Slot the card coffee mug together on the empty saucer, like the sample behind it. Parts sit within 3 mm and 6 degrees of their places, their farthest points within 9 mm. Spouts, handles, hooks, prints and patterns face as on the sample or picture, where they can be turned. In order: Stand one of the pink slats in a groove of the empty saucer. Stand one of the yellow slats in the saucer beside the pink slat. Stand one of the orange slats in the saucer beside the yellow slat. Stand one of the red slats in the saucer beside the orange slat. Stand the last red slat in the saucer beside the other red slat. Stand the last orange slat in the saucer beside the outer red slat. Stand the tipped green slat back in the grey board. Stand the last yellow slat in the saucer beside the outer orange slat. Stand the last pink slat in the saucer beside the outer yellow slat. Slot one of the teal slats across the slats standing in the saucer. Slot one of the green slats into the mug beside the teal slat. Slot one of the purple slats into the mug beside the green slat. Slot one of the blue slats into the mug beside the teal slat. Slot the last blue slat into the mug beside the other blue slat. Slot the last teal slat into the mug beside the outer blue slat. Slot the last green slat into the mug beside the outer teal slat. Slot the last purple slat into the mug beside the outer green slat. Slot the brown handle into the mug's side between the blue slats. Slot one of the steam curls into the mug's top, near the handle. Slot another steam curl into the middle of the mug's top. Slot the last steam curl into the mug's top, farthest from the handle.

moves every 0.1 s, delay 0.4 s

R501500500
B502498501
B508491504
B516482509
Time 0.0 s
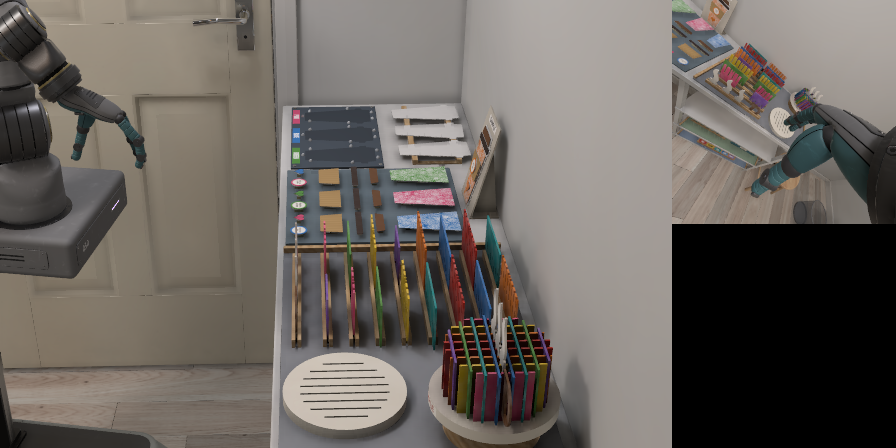C528 R414664611500600500599500484081t513490603i518589604m503590605e357618684

B524473513
B531465516
R501500498 B537459519
B541454522
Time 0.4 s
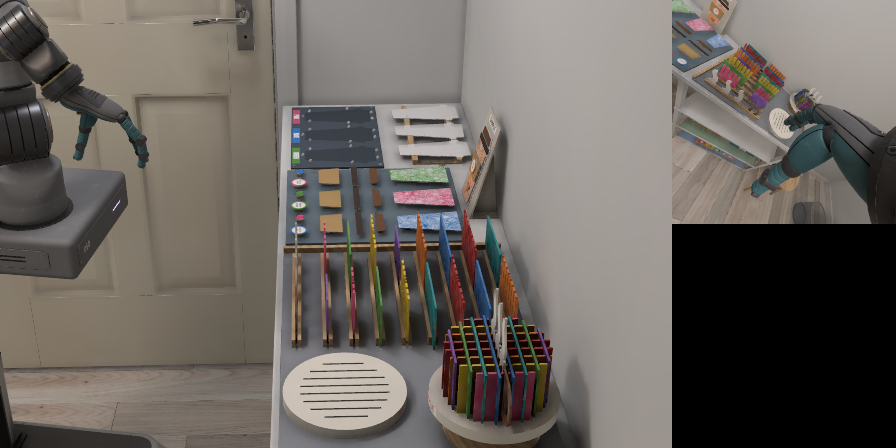C528 R417664608500600500599500485081t513490603i518589604m503590605e360618680

B544451524
B546450524
B546451524
B544453523
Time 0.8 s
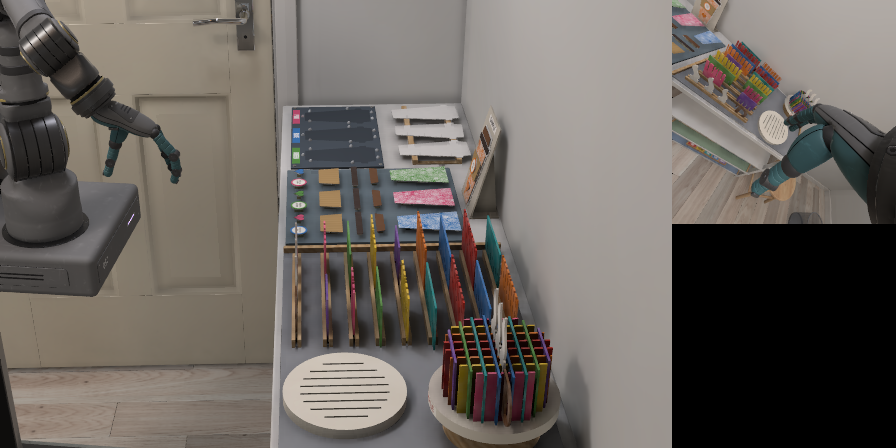C528 R433664594500600500600500491081t513490603i518589604m503590605e372618662

B540456522
B535461519
B528467515
B521475511
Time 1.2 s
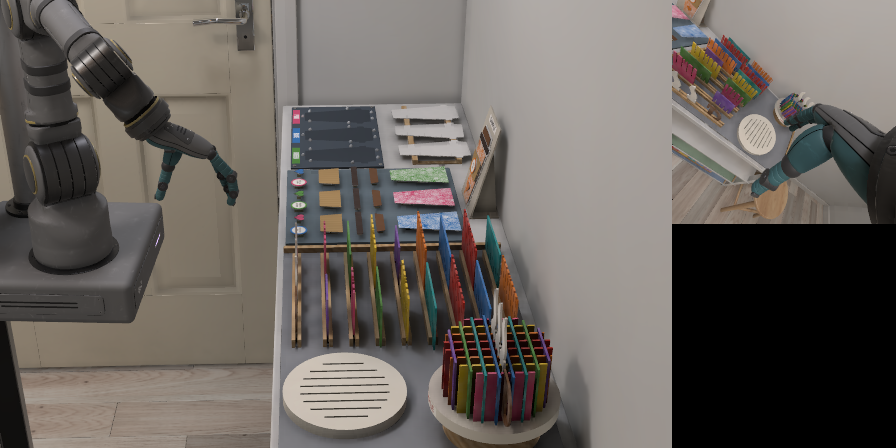C528 R457664575500600500600500499081t513490603i518589604m503590605e389618641

B514485508
B506494504
hold
hold
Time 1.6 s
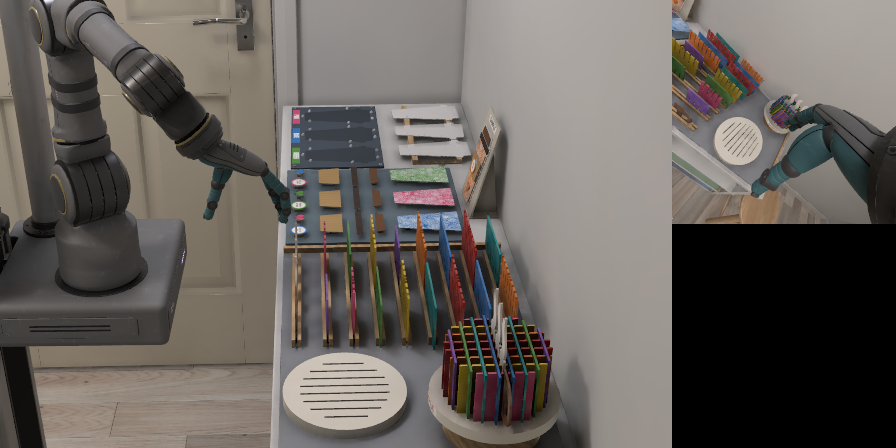C528 R471664565500600500600500503081t513490603i518589604m503590605e401618627

hold
hold
R506508507t500502501i500498501m500497500
R511516516t500508501i500492501m500492500
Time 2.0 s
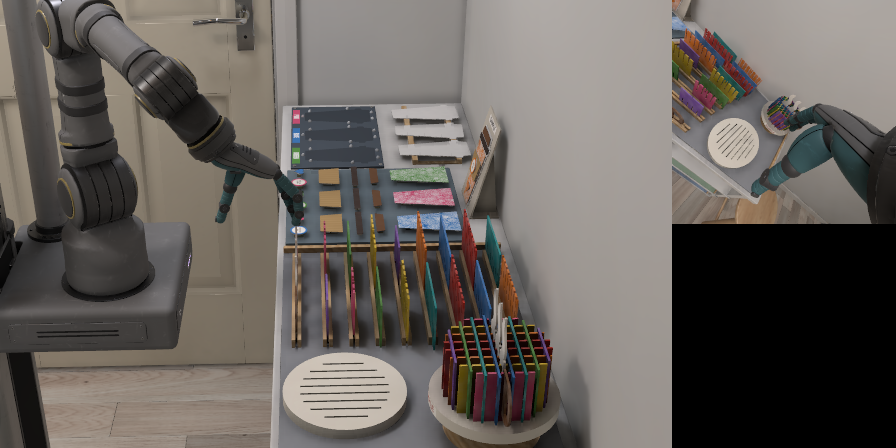C528 R472664565500600500600500503081t513490603i518589604m503590605e402618626

R519528528t500511501i500489501m500488500
R525537536t500512500i500488500m500488500
R529544543t500512500i500489500m500488500
R530548546t500512500i500489500m500488500
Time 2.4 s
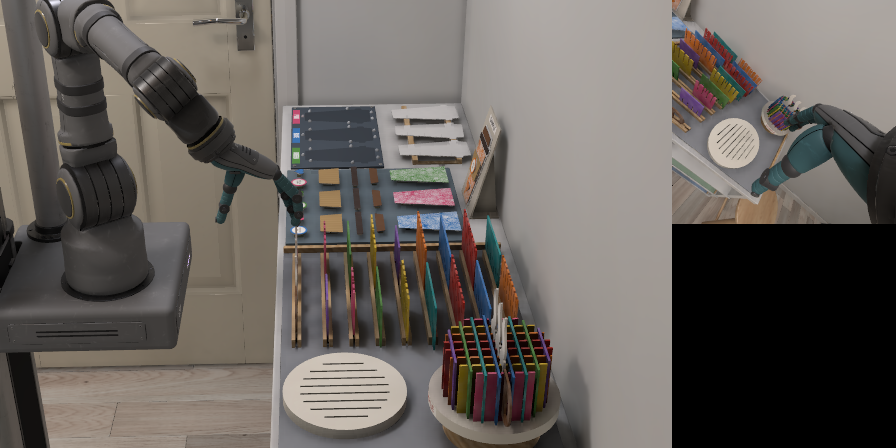C528 R473667568500600500600500503077t513494604i518583606m503585605e402618627

R531549547t500514500i500488500m500488500
R531549548t500513500i500489500m500488500
R531549548t500511500i500488500m500488500
R531549548t500510500i500488500m500488500
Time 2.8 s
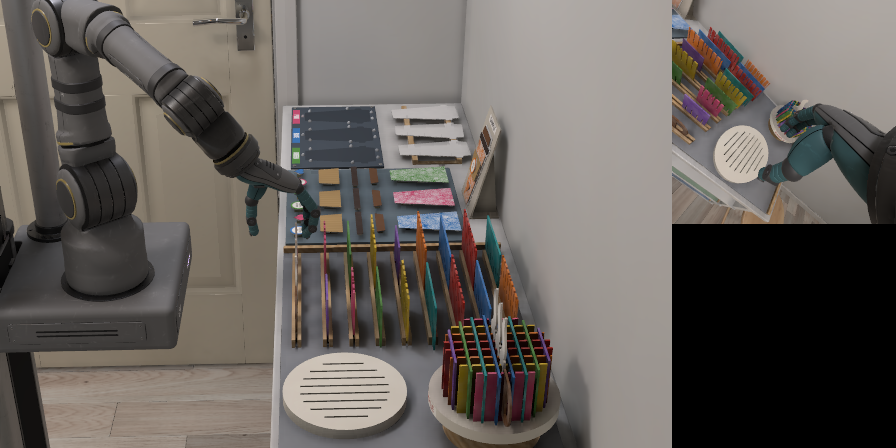C528 R482680581500600500600500503048t513509605i518569606m503569605e400618629

R531550548t500509500i500494500m500495500
R532549548t500504500i500495500m500495500
R531548547t500503500
R529545544t501505498i500494498m500496499
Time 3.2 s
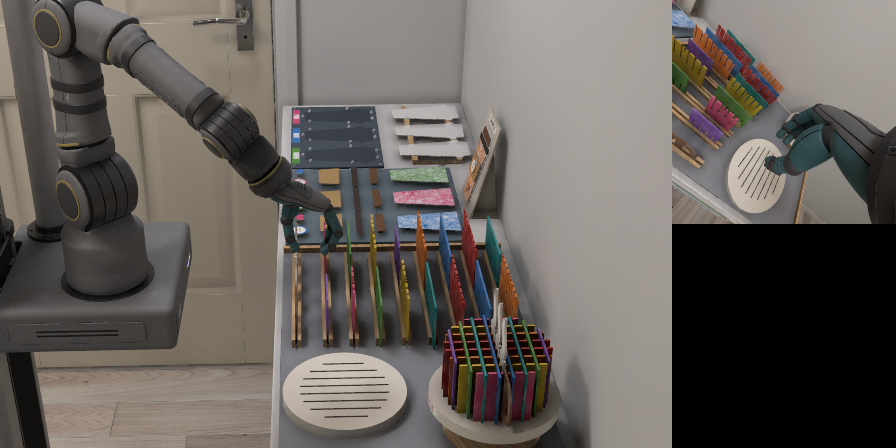C528 R491694594500600500600500503023t513521605i518557606m503557606e403618628

R524537537t500501500i500499500m500499500
R519527528
R512516518
hold
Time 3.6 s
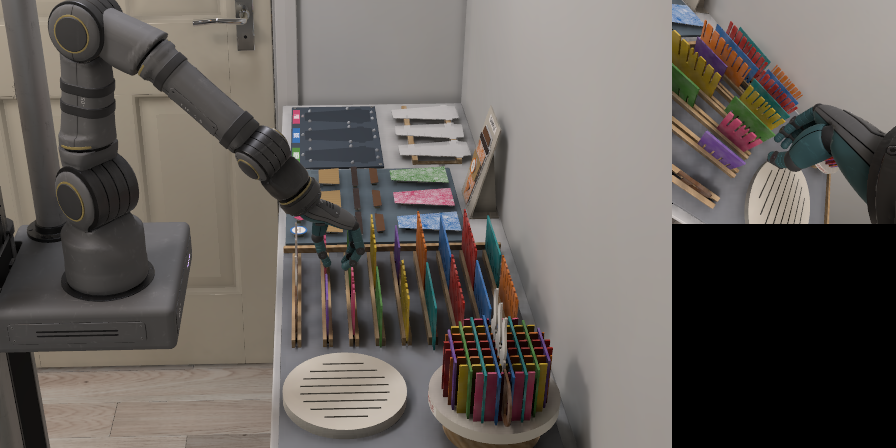C528 R500709609500600500600501503012t513527604i518551605m503552605e412618622

hold
hold
hold
hold
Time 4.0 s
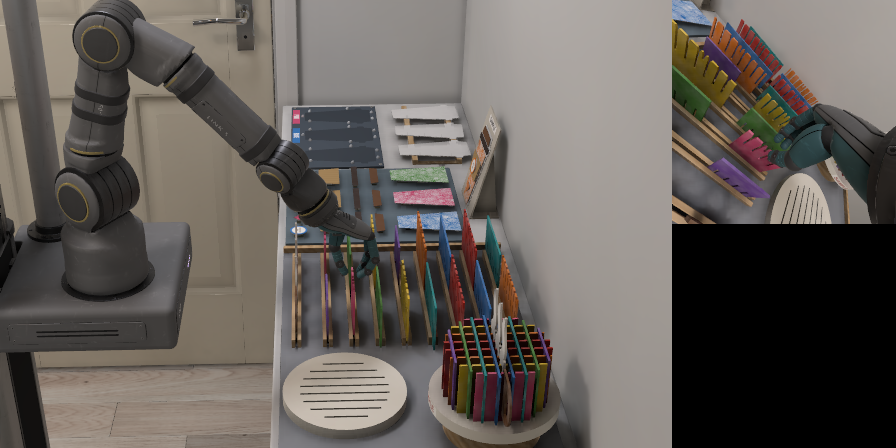C528 R505716616500600500600500503013t513526605i518552606m503552605e418619618

hold
hold
hold
R500500498
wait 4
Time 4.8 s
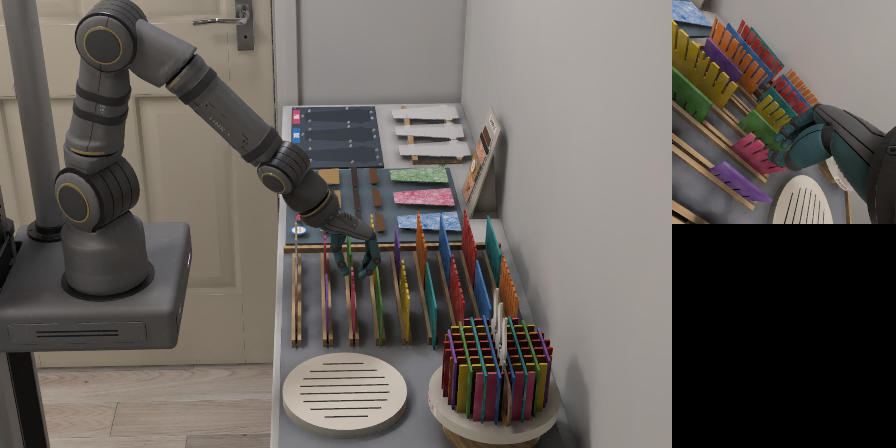C528 R505716616500600500600500503013t513526605i518552606m503552605e419619618

R500507500
R499514500
R499519500
R499520500
R500514500
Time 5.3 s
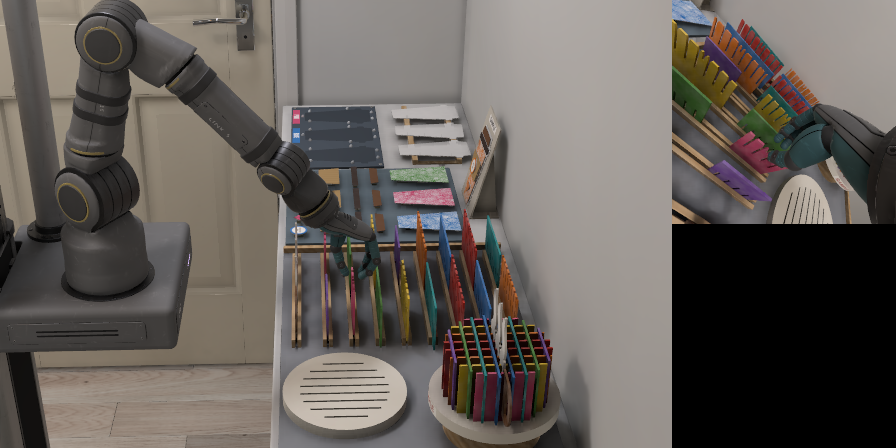C528 R505716616500600500600500503013t513526605i518552606m503552605e419619618

hold
R500503499
hold
hold
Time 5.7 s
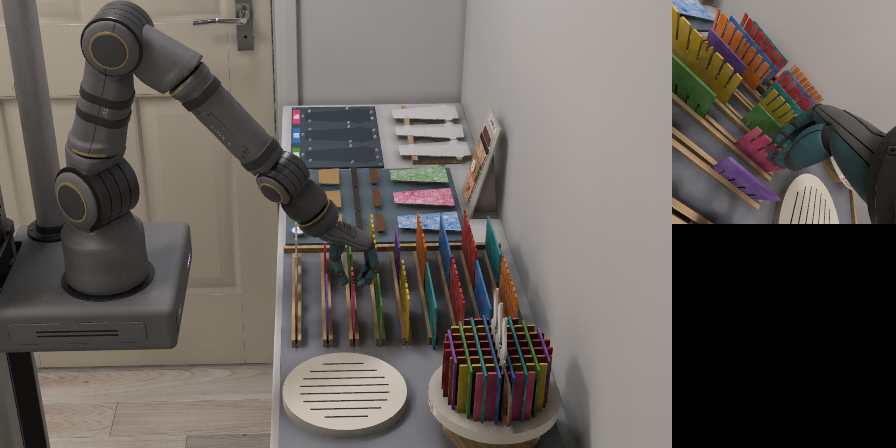C528 R504722616500600500600500503013t513526605i518552606m503552605e422621614

hold
Rt500506500i500495500m500494500
Rt501508499i500492498m500492498
Rm500493498
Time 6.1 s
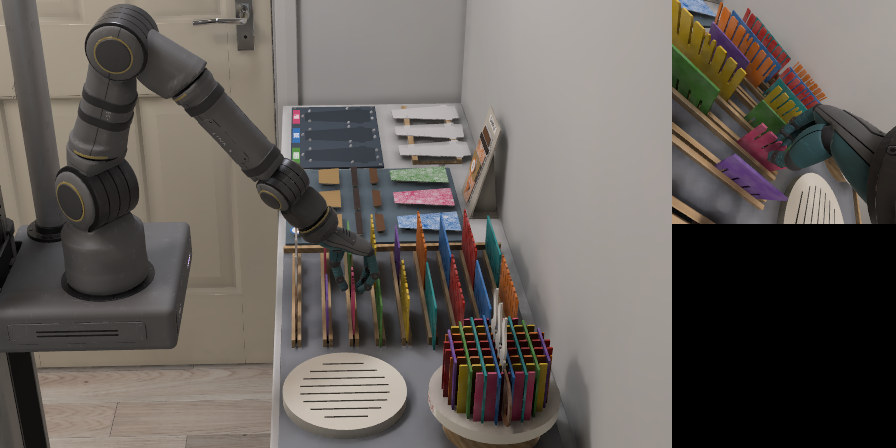C528 R504723616500600500600500503013t513526605i518552606m503552605e423621614

Ri500496499
Rt500505499i500497499m500497499
Rt500507499i499496500m500496499
Rt500509498i499495499m501495498
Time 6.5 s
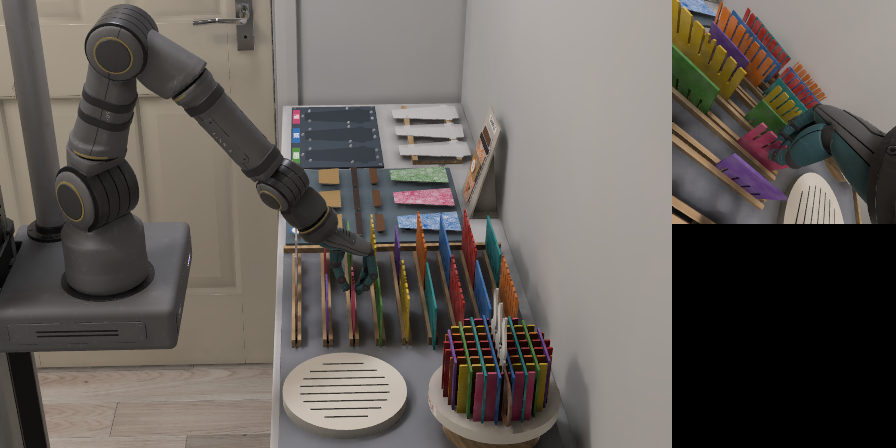C528 R504723616500600500600500503002t513532604i518546605m503546605e423621614

Rt500511497i499494498
Rt500512496i500493497m501495497
Rt500514495i500495497m500494496
hold
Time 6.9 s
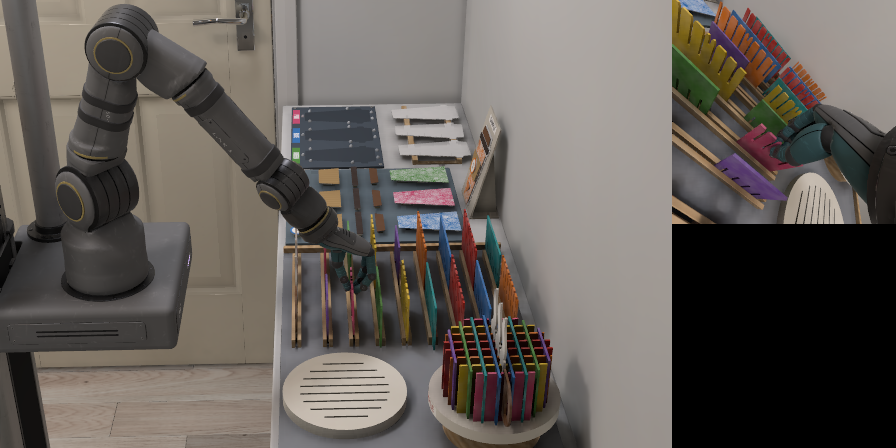C528 R504723616500600500600500503000t513533605i517545605m503544605e423621614

hold
R500490500
R500478500500501500500
R500465498500504500500
R500457495500508500500
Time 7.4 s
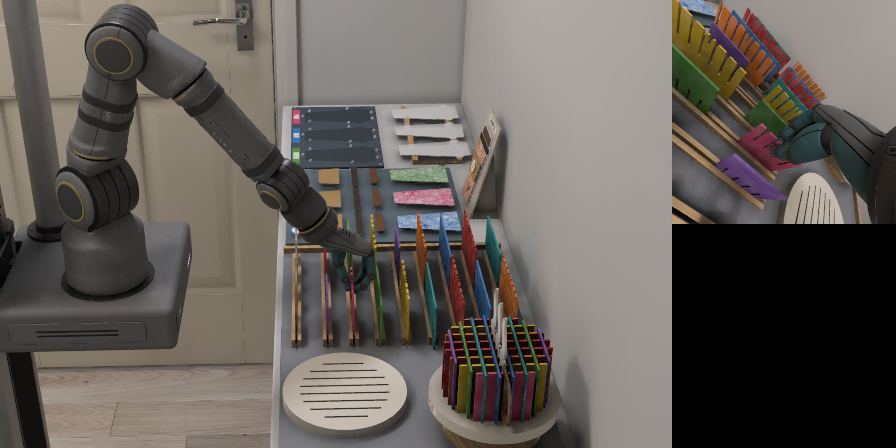C528 R504723616500600500600500503000t513534605i518545605m504544604e423621614

R499461490500515500500t499502498i500497499m499499500
R498469485500521501500i500496499
R498477482500525500500t499503497i500494499
R499480480500527500500t499506496i500493498m500498499
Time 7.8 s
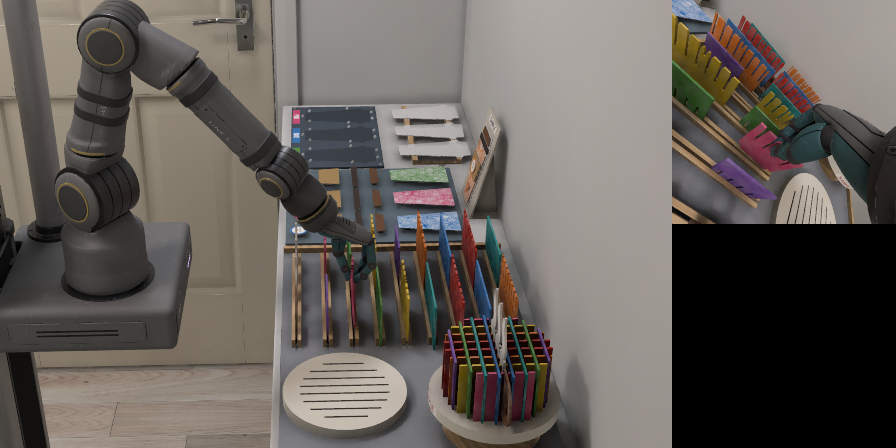C528 R504713615500600500600500499000t513534605i518545605m504544604e417619619

R499482480500527500500t500509497m500497499
R499482480500527500500t501512497i499495497m501496498
R498483480500528500500
R499484481500528500500
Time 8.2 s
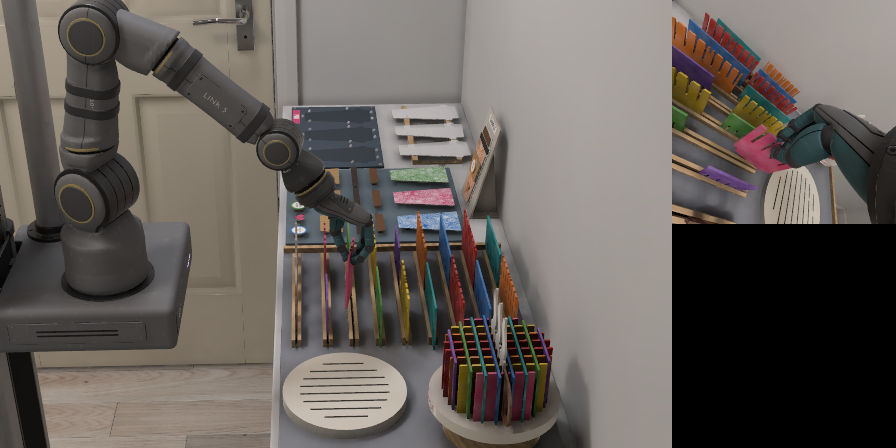C528 R504706611500600500597500477000t512532604i518543605m503545604e411618622

R498487481499528500500t500503500i499500500m500499499
R499490481499527500500t501504500m500498499
R498494481499527500500t501506499m500497498
R499498482500527499500t502509498i500497499m500496498
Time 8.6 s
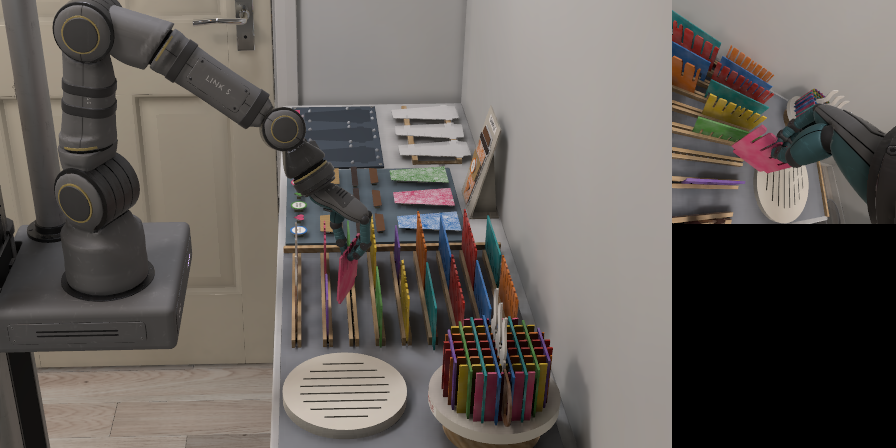C528 R503701605500600500586501450000t512533604i518544604m504545604e410618624

R498503482500527500500t502510496i501495498m500495497
R498508481500527500500t502511495i501493497
R498513481500527500500
R498516481500527500500e523505483
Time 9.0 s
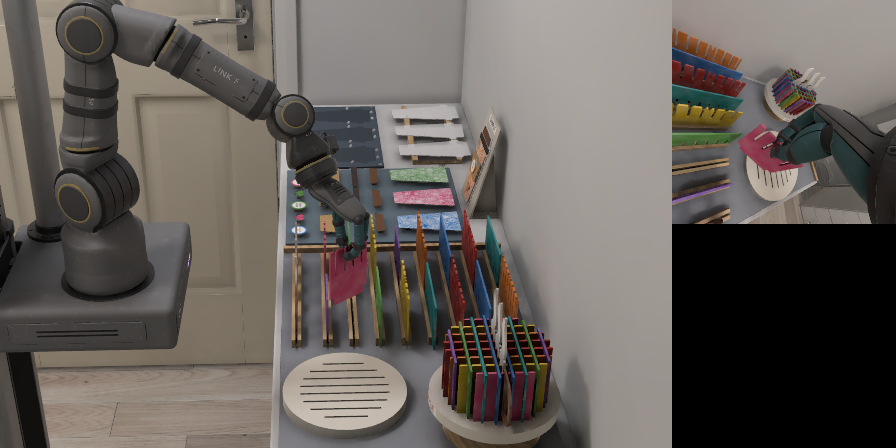C528 R502698599500600500568500427000t512533605i517546605m503545604e412618623

R498519481499527500500
R498520481499527500500
R499520482499526500500
R498519483500525500500
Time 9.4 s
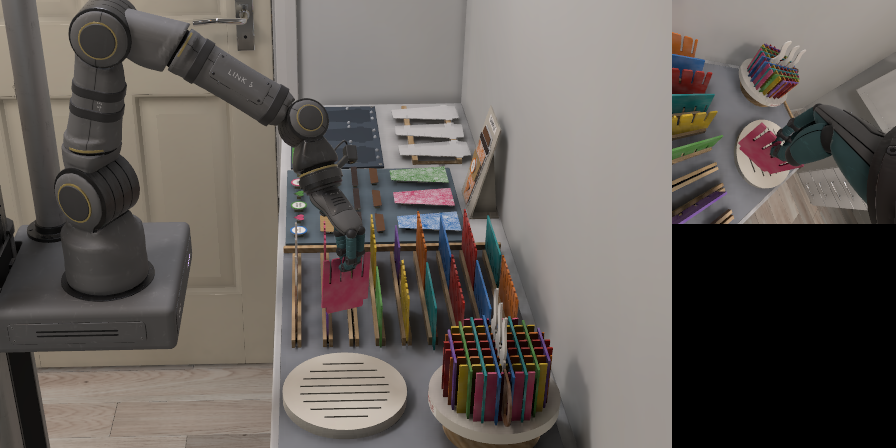C528 R501702593500600500541500409000t513533604i519545605m503544603e418619619

R499516486500520500500
R499512490500515500500
R499507494500509500500
hold
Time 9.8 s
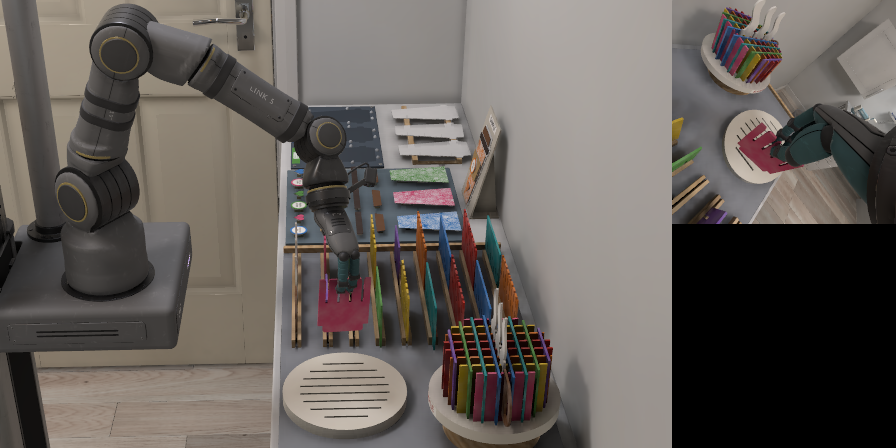C528 R501708588500600500517500401000t513533604i519545605m503544603e426622613

R500501498500502500500
hold
hold
hold
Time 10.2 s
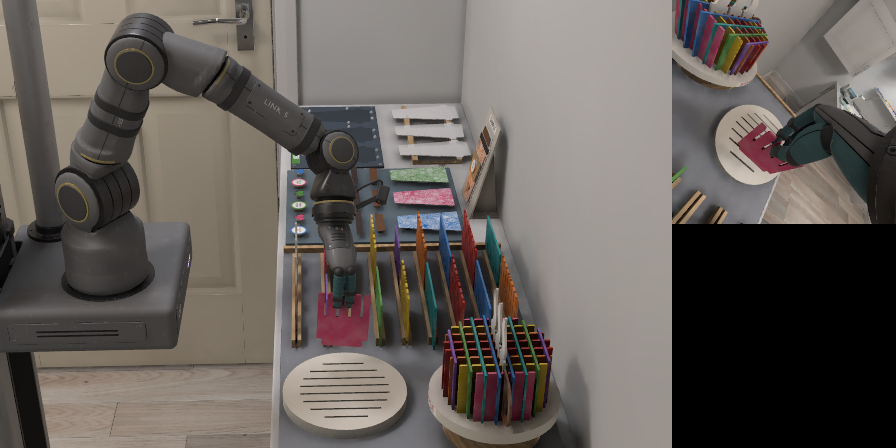C528 R501711585500600500503500400000t513533604i519545605m503544603e430624611

R500502500500498498500
R499504500501497497500
R498508499502495496500
R498512499502495495500
R499516499
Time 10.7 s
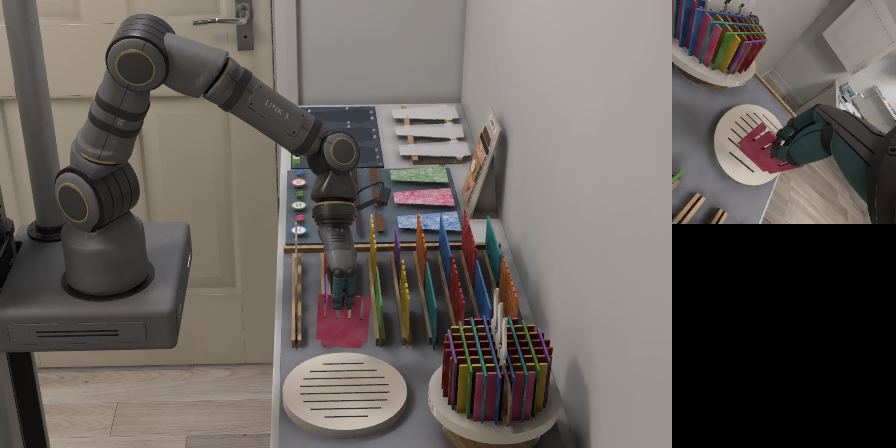C528 R501711585500600500503500400000t513533604i519545605m503544603e430624611

R500517499501497498500
R500513500
hold
hold
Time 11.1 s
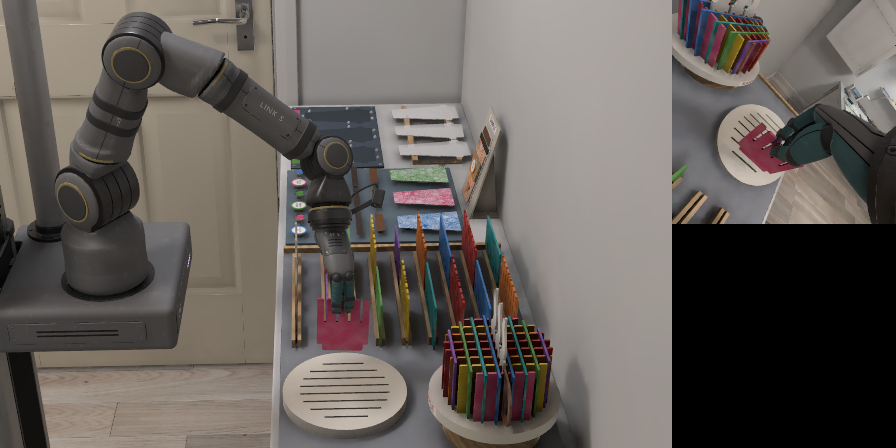C528 R500714585505600502508501400000t513533604i519545605m503544603e428623611

hold
hold
R501500499500501500500
R501501499
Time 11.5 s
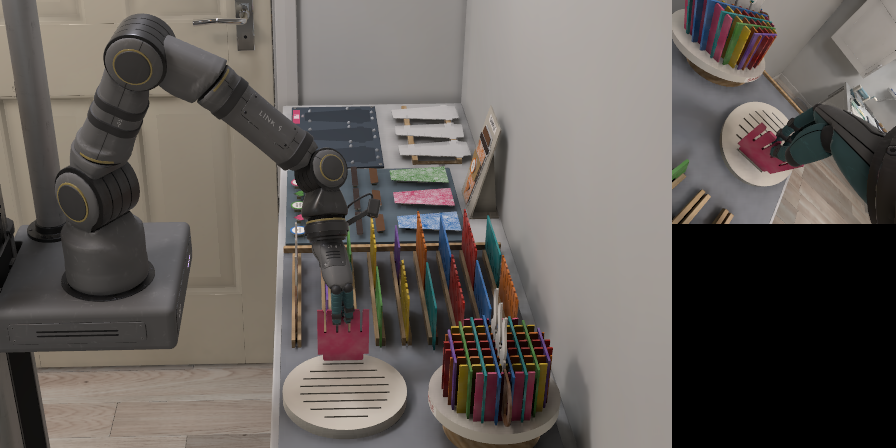C528 R500717585505600502509502400000t513533604i519545605m503544603e430624611

R501504500
R501506500
R501508500
R500509500
R500510500
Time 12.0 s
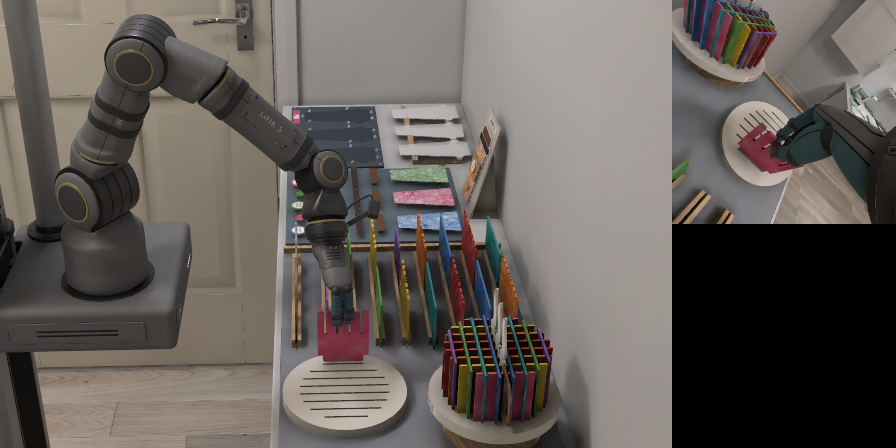C528 R500718585505600502508502400000t513533604i519545605m503544603e430624611

R500509500t499502500i498499500m501500501
R500507500t499503499i498498499
Rt500505499i498496499m502500501
Rt500507498i498495498
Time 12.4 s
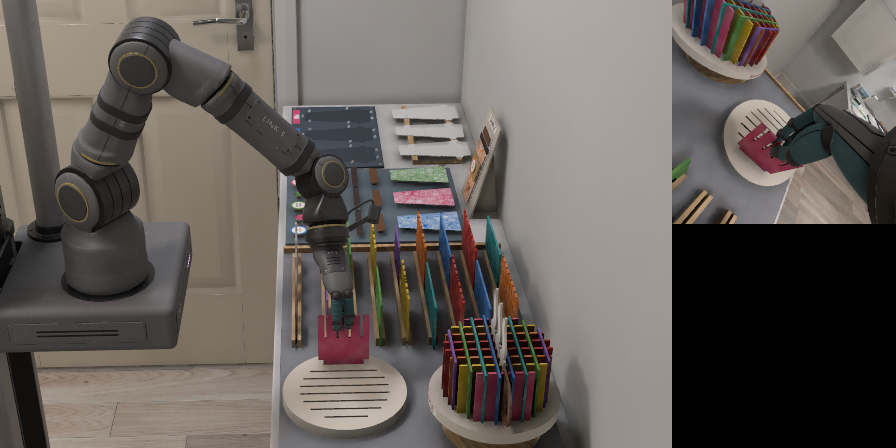C528 R500720585505600502508502400000t513533604i519544605m503544603e432625610

Rt501509498i499494498m500498500
Rt501510497i500493497m499497499
R501501499
hold
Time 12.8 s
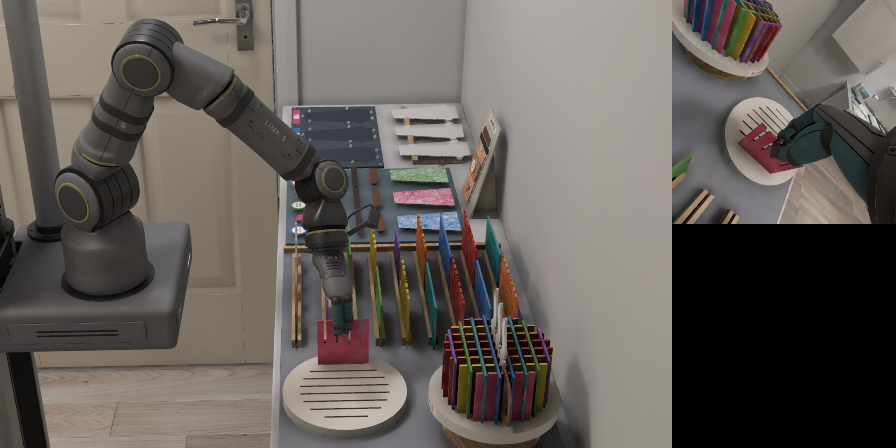C528 R500722585505600502508502400000t513533605i516545605m505545605e432625610

Rt500501499i501499500m500500499
Rt500501500i500499500m500500499
Rt500499500i499500500m500501500
Ri499501500m500501501
Rt500499500i499502500m500502501
R500500500t500498500i500503500m500503501
Rm500502500
Ri500501500
Ri501500500m500501500
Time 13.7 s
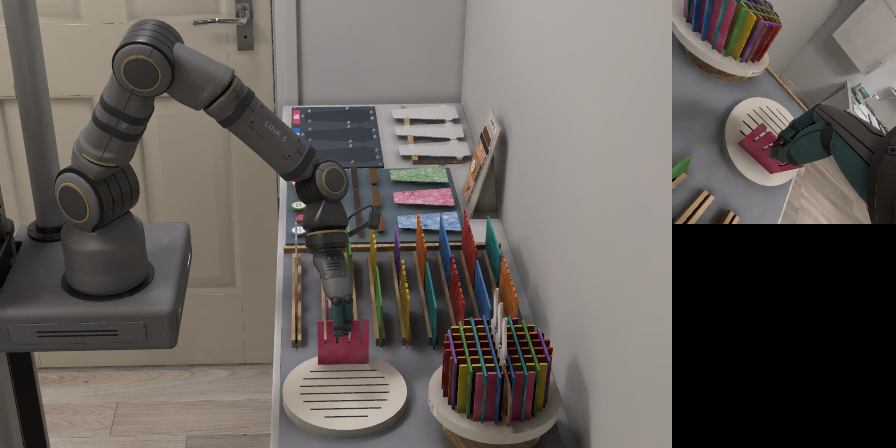C528 R500722585505600502508502400002t512531605i516546605m504546605e433625610

R500499500i501500500
R500497500
R500489503i501501500
R501481506500499500500
R503475510500496500500
R505475513500491500500
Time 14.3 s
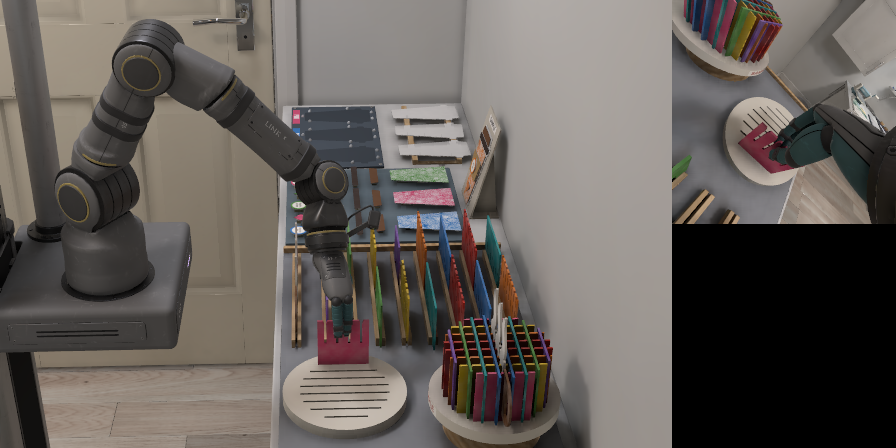C528 R500722585505600502509502400006t512530605i517548605m504548605e432625610

R509479516499485500500
R512484516499480500500
R514488517499476501500
R515490516499475501500
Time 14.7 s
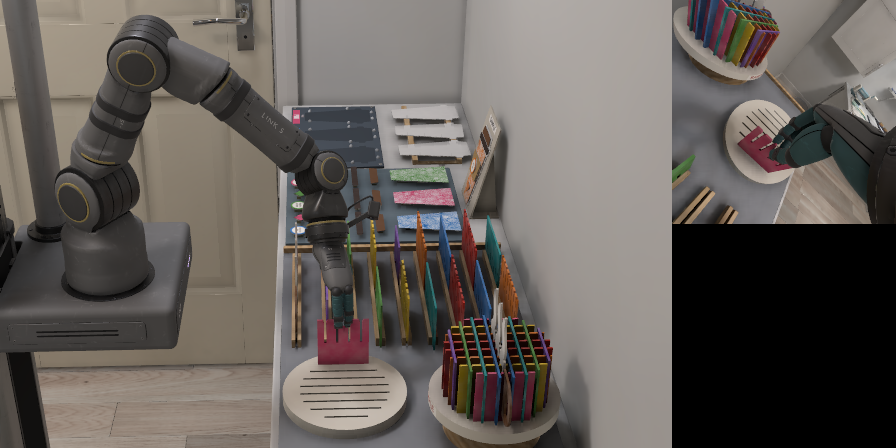C528 R501716588505600502512502401006t512530605i518549605m504548605e429623612

R516493517499474501500
R516494516499474500500
R516497517499474500500
R515498516500474500500
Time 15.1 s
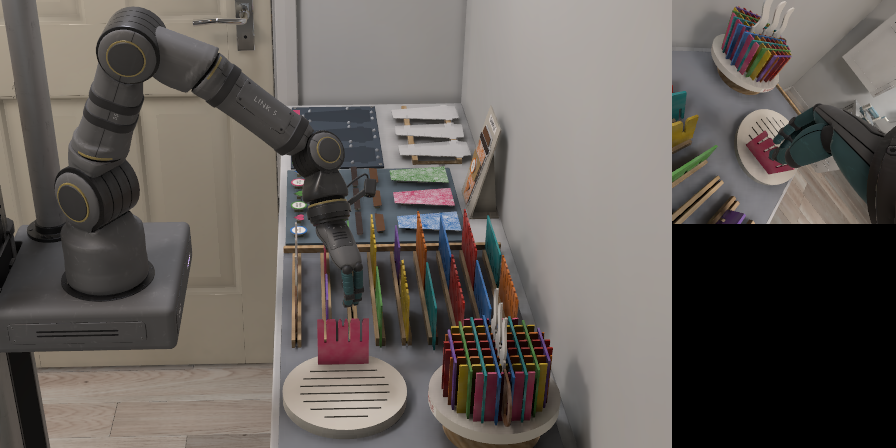C528 R504711592504600502531501405006t512530605i518549605m504548605e425621614

R515501516499475500500
R515502516499475500500
R515504517499475500500
R516505517499474500500
